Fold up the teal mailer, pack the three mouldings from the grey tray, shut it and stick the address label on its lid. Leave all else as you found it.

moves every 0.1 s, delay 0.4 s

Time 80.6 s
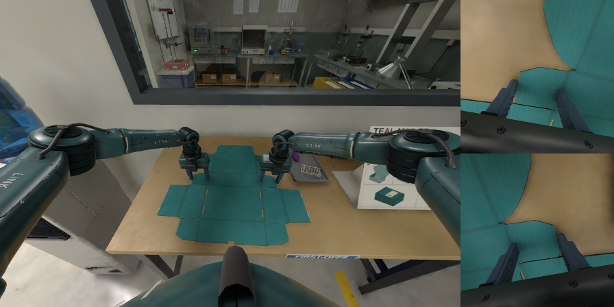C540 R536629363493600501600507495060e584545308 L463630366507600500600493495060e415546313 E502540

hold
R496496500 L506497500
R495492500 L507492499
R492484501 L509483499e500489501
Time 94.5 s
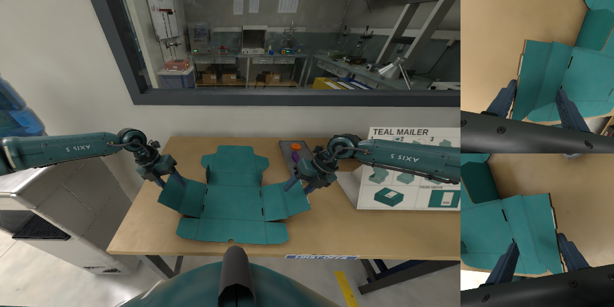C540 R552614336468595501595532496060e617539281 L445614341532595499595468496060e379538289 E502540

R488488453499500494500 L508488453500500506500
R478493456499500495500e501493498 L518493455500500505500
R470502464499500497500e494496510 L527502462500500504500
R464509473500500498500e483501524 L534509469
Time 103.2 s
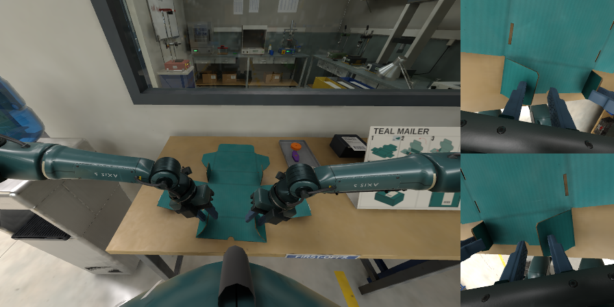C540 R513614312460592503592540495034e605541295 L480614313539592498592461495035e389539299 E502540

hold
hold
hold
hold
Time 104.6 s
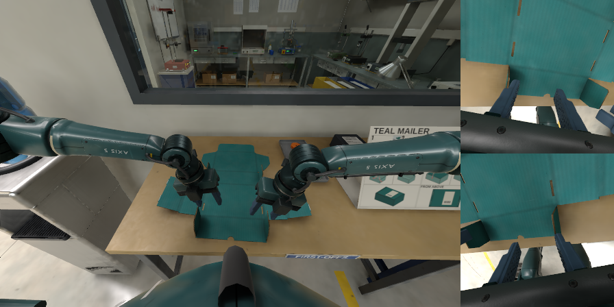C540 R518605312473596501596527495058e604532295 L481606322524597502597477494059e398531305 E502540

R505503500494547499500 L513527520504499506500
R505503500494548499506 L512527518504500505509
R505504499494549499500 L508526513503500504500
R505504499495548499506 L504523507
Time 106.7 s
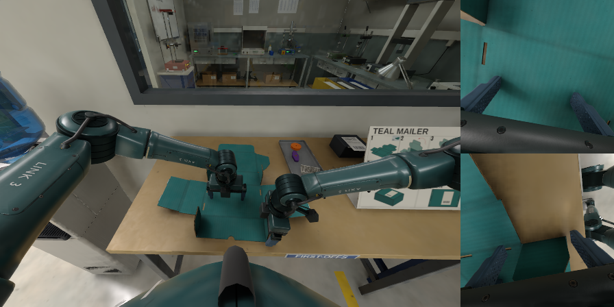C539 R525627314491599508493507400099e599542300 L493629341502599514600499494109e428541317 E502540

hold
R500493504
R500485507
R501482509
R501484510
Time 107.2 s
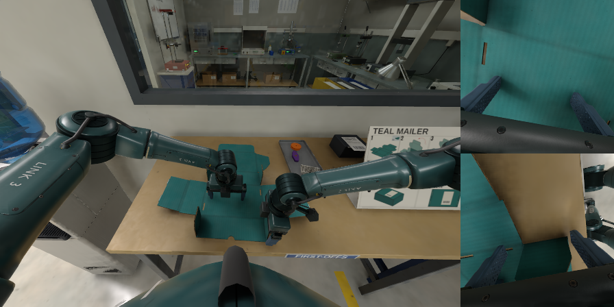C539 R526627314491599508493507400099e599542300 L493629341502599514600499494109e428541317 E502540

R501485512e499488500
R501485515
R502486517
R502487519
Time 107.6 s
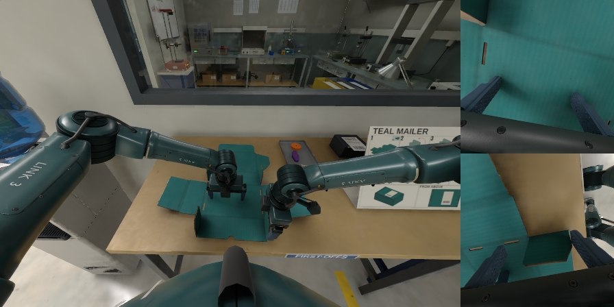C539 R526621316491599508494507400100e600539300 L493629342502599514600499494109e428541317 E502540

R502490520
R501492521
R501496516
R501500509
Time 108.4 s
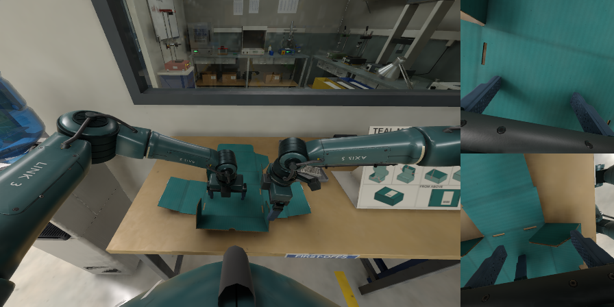C539 R526610326491599506494506400101e599533300 L494629342502599515600499495109e428541317 E502540

R503503535
R503509535
R504513533
R504515529
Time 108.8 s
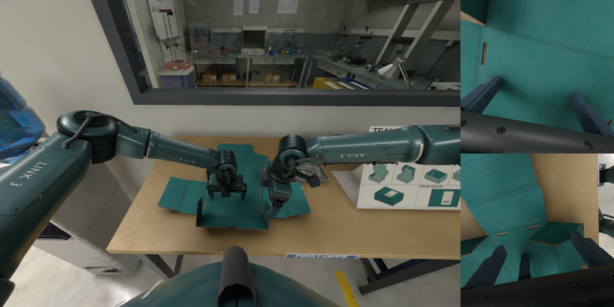C539 R526609329491599506494506400101e599533300 L494629342502599515600499495109e428541317 E502540

R503513518
hold
hold
R501506502
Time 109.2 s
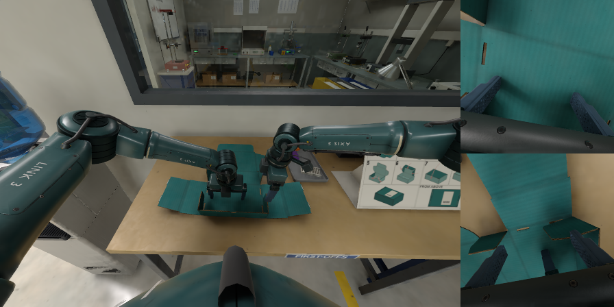C539 R527610343491599506493505400099e595535303 L494629342502599515600499495109e428541317 E502540

hold
hold
R501488495499499500500e502490498
R500473492497499500504
R501475509496500500500
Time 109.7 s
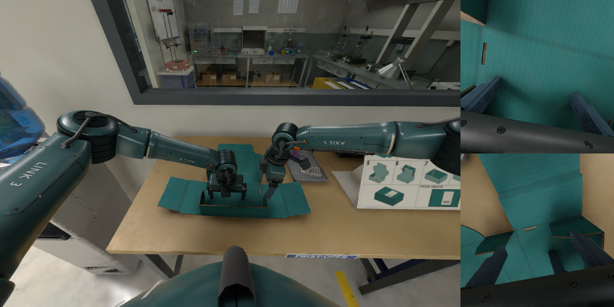C539 R527611345491599507493506400099e594536304 L494629342502599515600499495109e428541317 E502540

R502490529495500500508
R502499543495499500500
R503504545495499500500
R503511539496500501500
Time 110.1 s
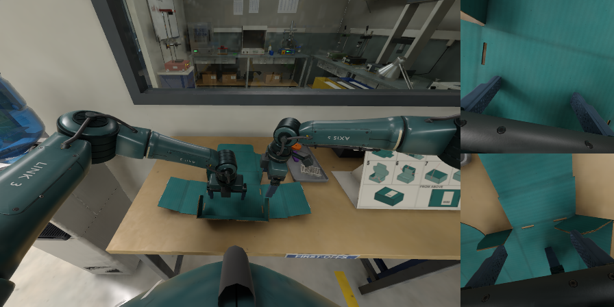C539 R527605343491599505494504400099e595532302 L494629342502599514600499495109e428541317 E502540

R503520531497500500500
R502533519
R500541508500500500500
R501530502
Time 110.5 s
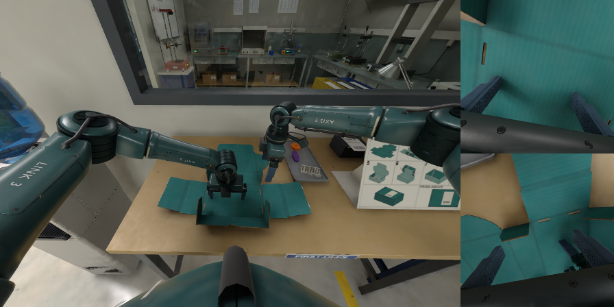C539 R528602358491600497495496400107e586534308 L494629342502599514600499495109e428541317 E502540

hold
hold
hold
hold
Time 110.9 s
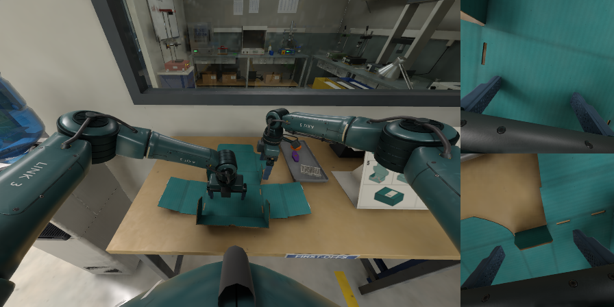C539 R528614366491599493495493400107e578542311 L494629342502599514600499495109e428541317 E502540

hold
R500502501
hold
R500503501
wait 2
R500501502
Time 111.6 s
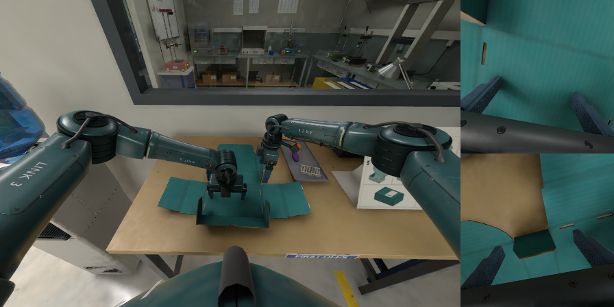C539 R529617366491599494495494400107e578544311 L494629342502599514600499495109e428541317 E502540

R500506502
R500516503499498500500
R500523502
R499524499
R500517497
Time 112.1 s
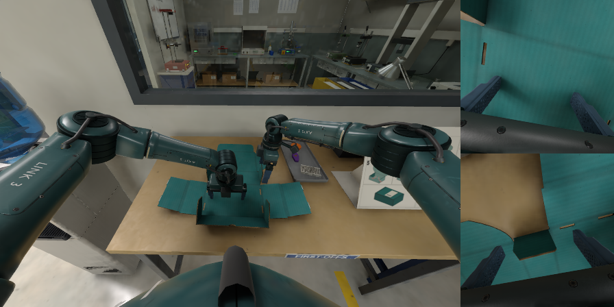C539 R529618366491599494495494400107e578544311 L494629342502599514600499495109e428541317 E502540

hold
R501502501
hold
hold
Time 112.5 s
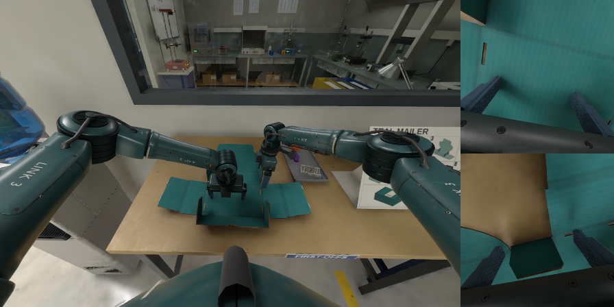C539 R528626366491599493497493400107e575548311 L494629342502599514600499495109e428541317 E502540

R500494499500500500500
R500486496
R500483494499500500500
R499484492497500500500
R499484491496500500500e505488499
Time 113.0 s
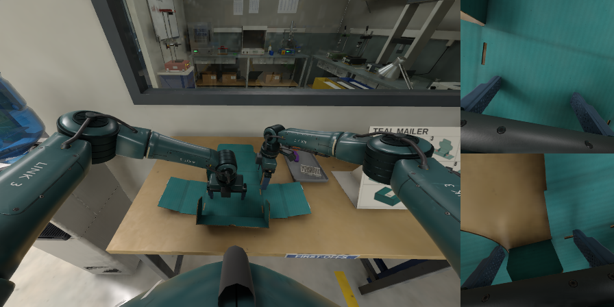C539 R528627365491599493496493400107e576549311 L494629342502599514600499495109e428541317 E502540

R499485489496499500500e505489499
R499486487495499500500e506489498
R499488485495499500500e506491499
R499490482494499500500
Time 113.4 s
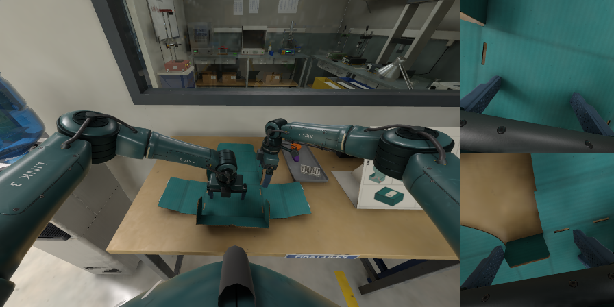C539 R528619362491599492496492400108e579545310 L494629342502599514600499495109e428541317 E502540

R499491482494499501500
R500496487
R500501494497500500500
hold
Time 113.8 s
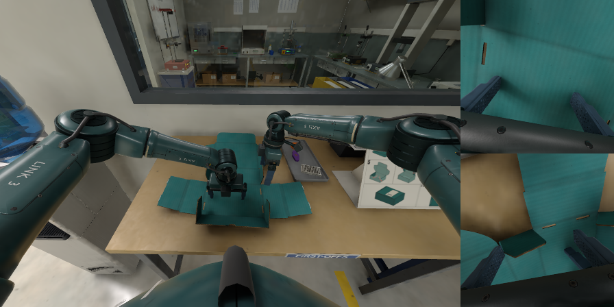C540 R528611357491599488497488401109e582539309 L494629341502599514600499494109e428540317 E502540

hold
R499502489496499500500
R499499479494499500500
R499501474493499500500
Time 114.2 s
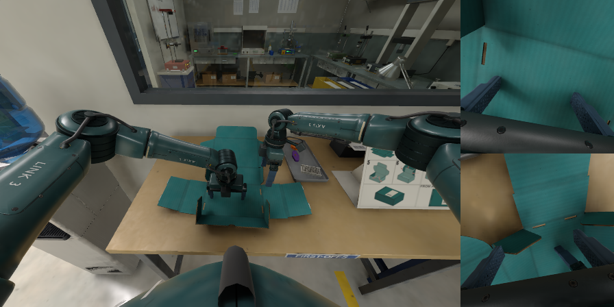C539 R528609354490598485497485401108e584538308 L494629342502599514600499494109e428541317 E502540

R499505474492499500500
R499508473490499500500
R499511475488499500500
R500512483490499500500
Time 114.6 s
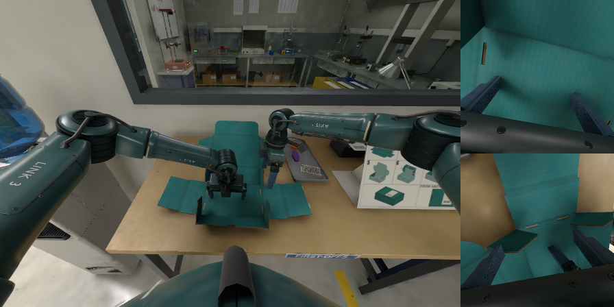C539 R528607349490598483497483402108e586537308 L494629342502599514600499494109e428541317 E502540

hold
hold
R502511499495500499503
hold
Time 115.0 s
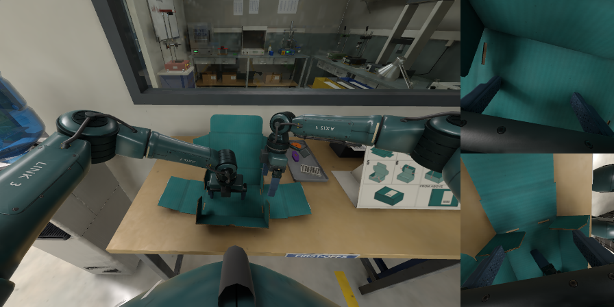C539 R527606340490596475499475403106e589537307 L494629342502599515600499494109e428541317 E502540

R502512499
R502512494
R501512486
R501511486
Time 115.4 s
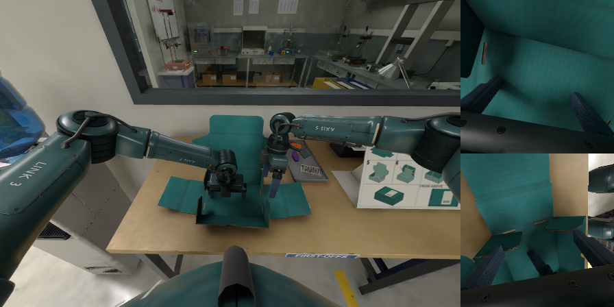C539 R527606339490596474499473404108e589537307 L494629342502599515600499494109e428541317 E502540

hold
R502507498
hold
hold
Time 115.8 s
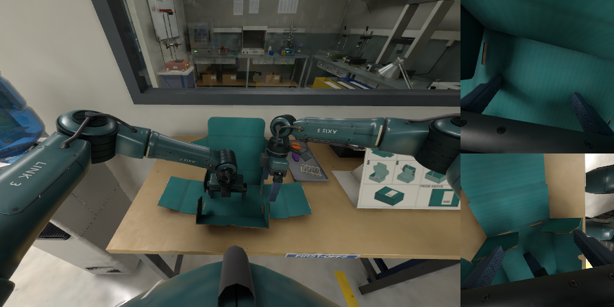C539 R527607335490596473499473404109e591537306 L494629342502599515600499494109e428541317 E502540

hold
L498511499
L500497501499499501500
L500481500499498501460
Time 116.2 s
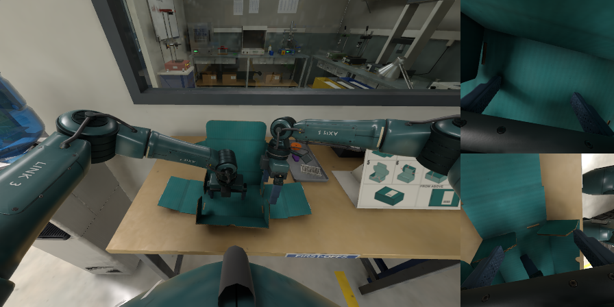C539 R527607334490595472499472404109e591537305 L494629342502599514600499494109e428541317 E502540

L493466492499499500460
L483461481499500500460
L477461475498500500460
L476463473498500500460e470471488
L476471471498500501460
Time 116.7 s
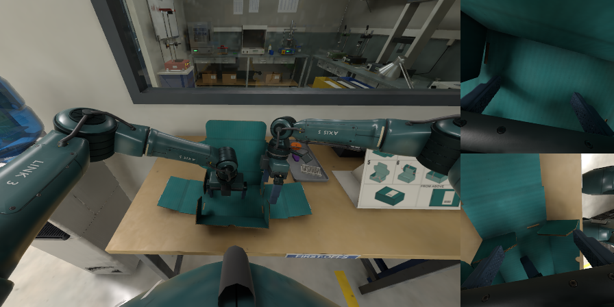C540 R527607334490595472499471404108e591537305 L494625341501599514600500496108e428538316 E502540

L475480466497500501460
L474492460497500500460
L474502458497500500460
L478512463497500501460
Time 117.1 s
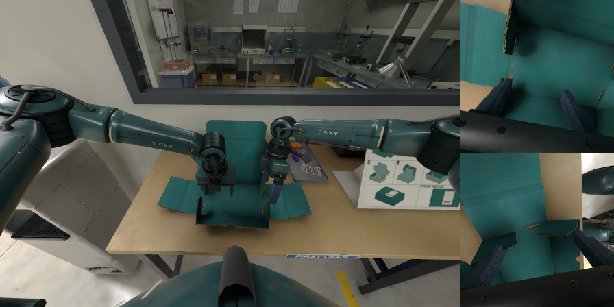C540 R527607334490595472499471404108e591537305 L485609331501599512600499496072e415527313 E502540

L484519474498500501464
L491523489
L497522502
L500509514e502502502
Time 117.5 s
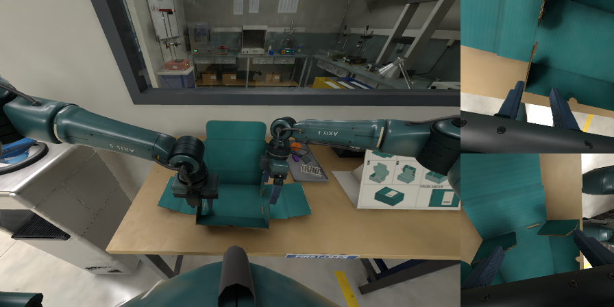C540 R527607334490595472499471404108e591537305 L474604315501600509600499495036e403523307 E502540

L501494522e502493500
L502489526
L502493527
L501498528
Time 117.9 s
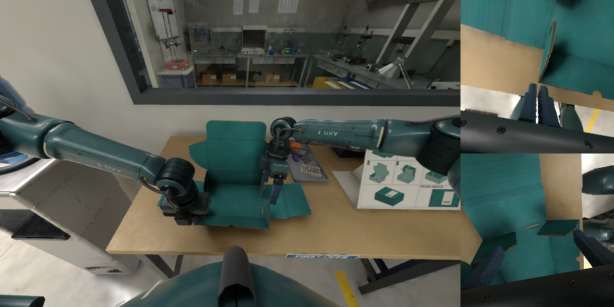C540 R527607334490595472499471404108e591537305 L469613308500600507600500495000e400528306 E502540

L501502529
L501507528
L501511525
L500510516
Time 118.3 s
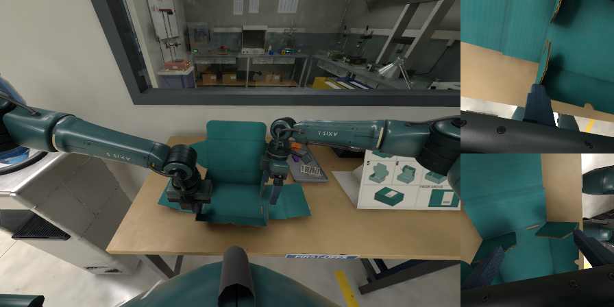C540 R527608334490595472499472404108e591537305 L470610320500600507600500495000e401526306 E502540

hold
hold
hold
R500508503500500499500
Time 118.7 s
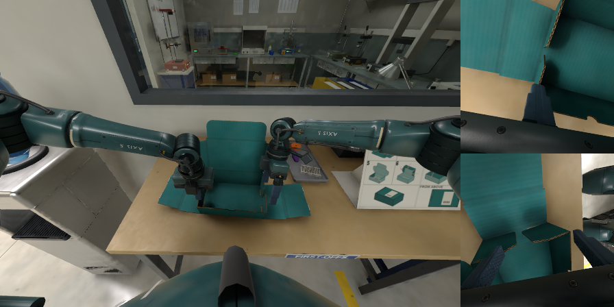C540 R527608334490595472499472404108e591537305 L470611330500600507600500495000e403528308 E502540

R499509506503501499488
R498511507504501500500
R499512507504500500478
R499511506507500499500
R499511505510501499490
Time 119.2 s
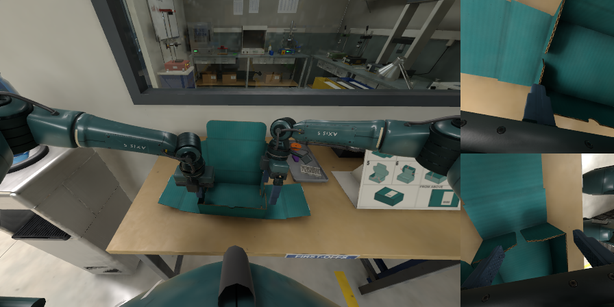C539 R527608334490596473499473404107e591537305 L470612332500600507600500495000e404529308 E502540

R500512505513502499500
R501511504513501499492
R501510504507501499500
R501507502502500499491
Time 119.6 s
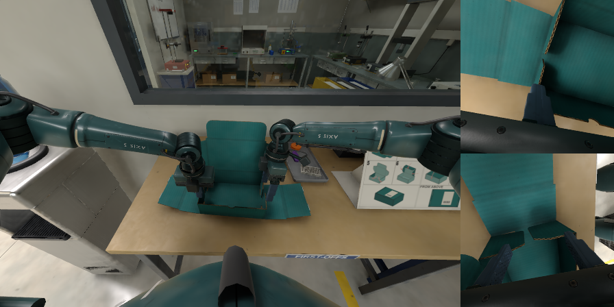C540 R526610337490598483498483402083e592537305 L470612332500600507600500495000e404528308 E502540

R501507502
R501506502499500500491
hold
hold
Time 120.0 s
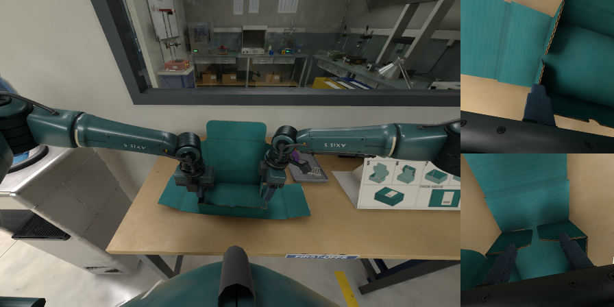C540 R526612339491600501496500400066e594536303 L470612332500600508600500495000e404529308 E502540

hold
L499490499
L496479500499500499510
L485481506500500496506e478492486
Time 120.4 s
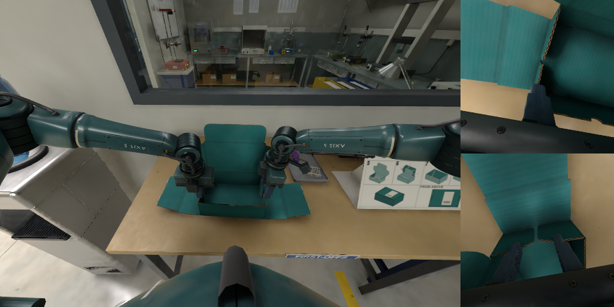C540 R526613339491600500496500400049e594536303 L470612332500600507600500495000e404529308 E502540

L470493511501501493507e466499478
L460501514501501490500
L457503515501501489505
L456503515501501489500
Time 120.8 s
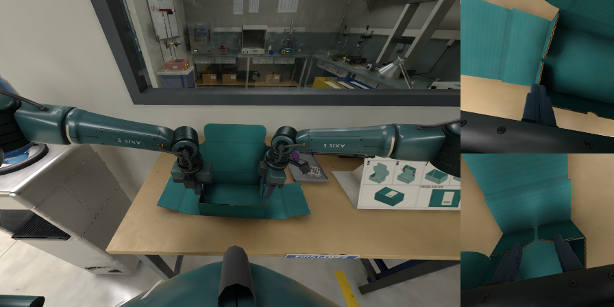C540 R526613339491600501496500400049e594536303 L469606332502600507600499495004e402527307 E502540

L456503516502501489500
L456504515502501489500
L457505515501501489504
L460509513501501489500e485510478
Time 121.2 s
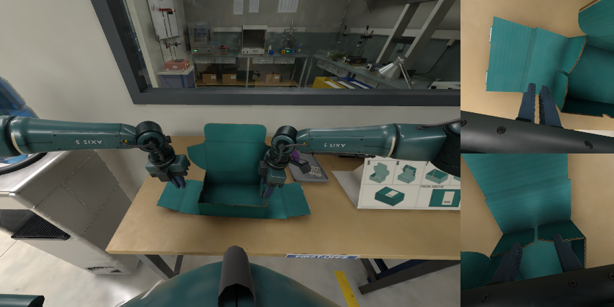C540 R526612339491600501496500400049e594536303 L452606338516598509599484494008e386529295 E502540

L466516511501501491500
L474528507501501493500
L483536503500501494500
L491526501500501497500
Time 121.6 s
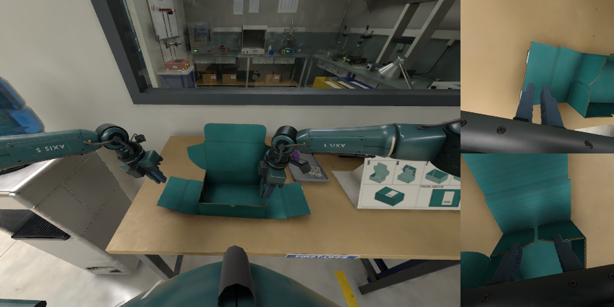C540 R526612339491600501496500400049e594536303 L434608344533594510594468492012e374535281 E502540

hold
hold
hold
L505512500
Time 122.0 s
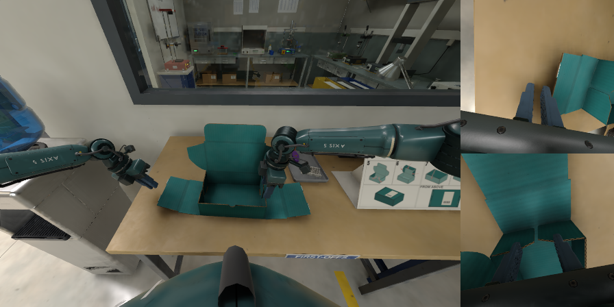C540 R526613339491600501496500400049e594536303 L423620347543590510590458491012e371541278 E502540

L511520500
L519512500
L524495500500500499500
L524480500500500498500e502492504
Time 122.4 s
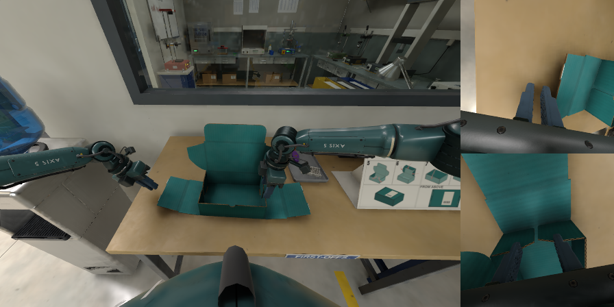C540 R526613339491600501496500400049e594536303 L424621347543590511590458490012e371542278 E502540

L519471499500500497500e499487500
L521469499500501496500
L524471499500501495500
L527474500499501496500
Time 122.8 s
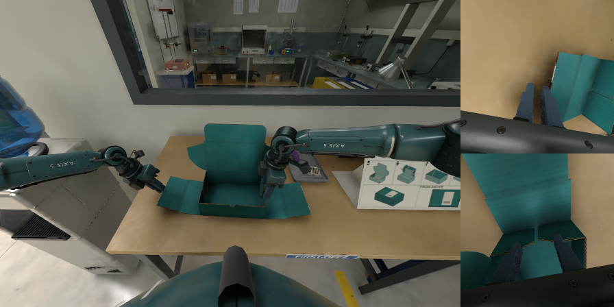C540 R526613339491600501496500400049e594536303 L432623347543589511590457490011e374543281 E502540

L530476500499501497500
L532481500500500498500
L532485500500500499513
L531492500
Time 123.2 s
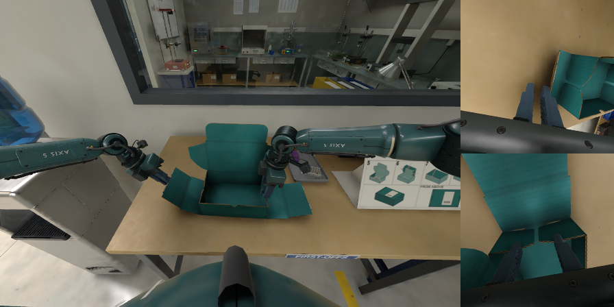C540 R526612339491600501496500400049e594536303 L441610346549587510587452490011e374539282 E502540

L531498500500500500523e513495516
L527502500e513496515
L523504500500500500516e512497513
L521507500
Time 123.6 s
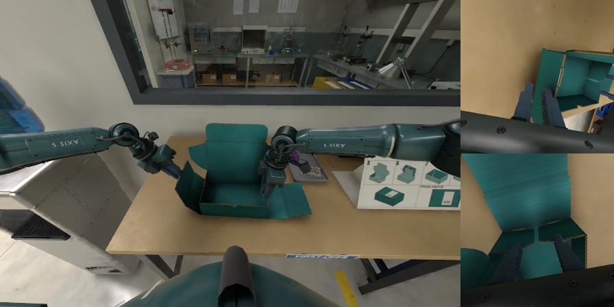C540 R526612339491600501496500400049e594536303 L454602346550586510586451489019e377536286 E502540

L519509500500500500516
L516513500500500499500
L514515501500500498517
L513516501500501498500
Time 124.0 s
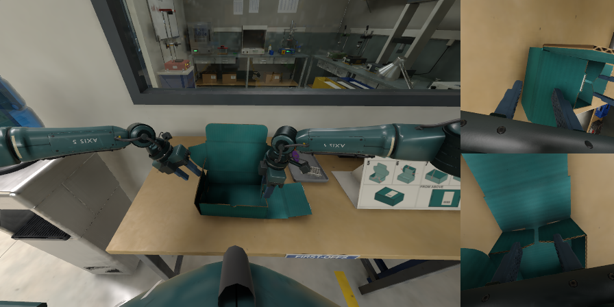C540 R526612339491600501496500400049e594536303 L465603346550586510586450490049e382534293 E502540

L513515500
L513513499501500501500
L511511499502499505489
L507509500503498511500
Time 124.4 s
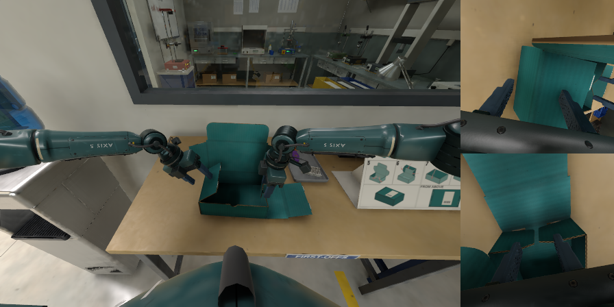C540 R526612339491600501496500400049e594536303 L472608345552585509585449490074e387537297 E502540

L503509500504497516490e524480516
L500509501506496518500e525479515
L498510501507496517494e527481514
L497511501509496516500e524489512
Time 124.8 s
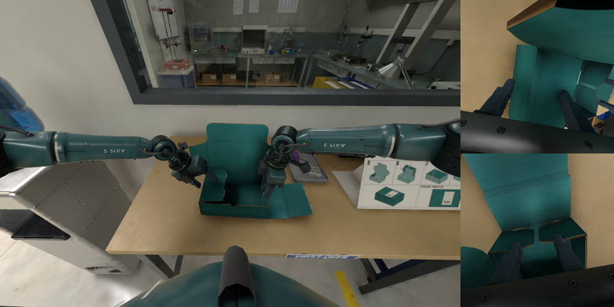C540 R526612339491600501496500400049e594536303 L477613345549587511587453489066e391538300 E502540

L496512500511496516493e523494511
L496513500512495514500e524500511
L494512500513495512492
L493510500515497509500e508513505
